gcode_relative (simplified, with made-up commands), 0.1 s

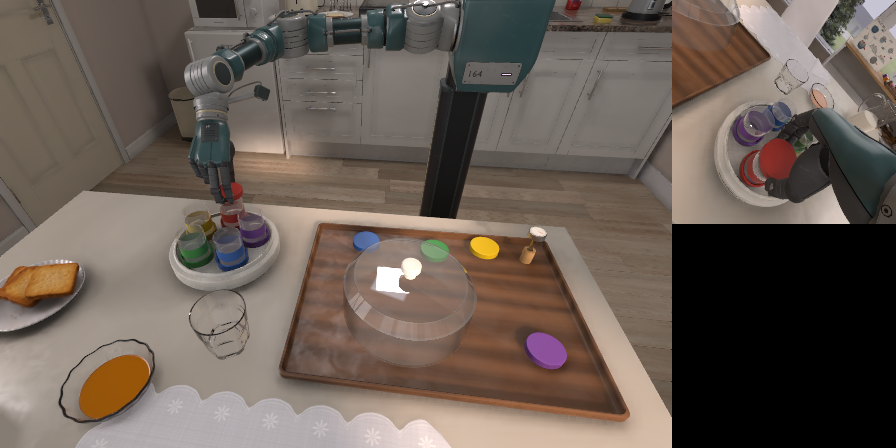R 511 -558 125, 0 -1 -100, 98 21 0, 52, tips 15 12 125, 24 79 125, 6 79 125, -10 42 56, -22 42 51. Base. Camera 1086 -240 529, -76 -12 -63, -14 99 -2

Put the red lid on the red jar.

G91 G1 X0.0 Y0.0 Z0.0 A0.0 B0.0 C0.0 S37.5
